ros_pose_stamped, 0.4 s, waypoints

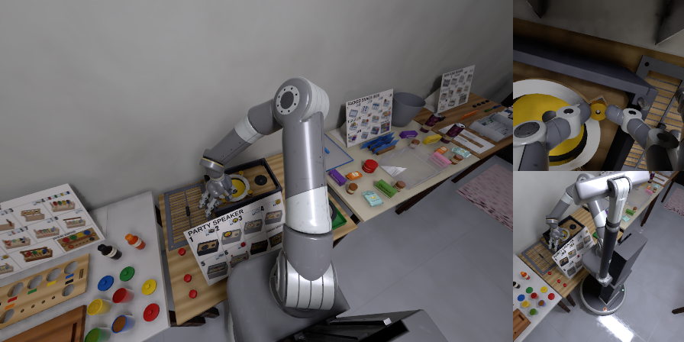R 514 132 153, 0 0 -100, -28 96 0, 17, tips 0 -22 175, 30 103 173, 0 18 177, -30 107 171. Base. Camera 13 131 940, 61 -21 -77, -32 -95 0
pose: {position: {x: 0.5143, y: 0.1322, z: 0.1530}, orientation: {x: -0.140, y: 0.990, z: -0.001, w: 0.000}}
gripper: {position: 0.0166}
thumb: {thumb_x: 0.0000, thumb_y: -0.0215, thumb_z: 0.1748}
index: {index_x: 0.0303, index_y: 0.1027, index_z: 0.1728}
middle: {middle_x: 0.0000, middle_y: 0.0184, middle_z: 0.1774}
ring: {ring_x: -0.0303, ring_y: 0.1069, ring_z: 0.1709}
base: {forward: 0.0000, left: 0.0000, turn_left: 0.000}

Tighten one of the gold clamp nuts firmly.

pose: {position: {x: 0.5139, y: 0.1332, z: 0.1529}, orientation: {x: -0.016, y: 1.000, z: 0.000, w: 0.000}}
gripper: {position: 0.0024}
thumb: {thumb_x: 0.0000, thumb_y: 0.0074, thumb_z: 0.1596}
index: {index_x: 0.0303, index_y: 0.0978, index_z: 0.1749}
middle: {middle_x: 0.0000, middle_y: -0.0267, middle_z: 0.1497}
ring: {ring_x: -0.0303, ring_y: 0.1027, ring_z: 0.1731}
base: {forward: -0.0001, left: 0.0000, turn_left: 0.000}
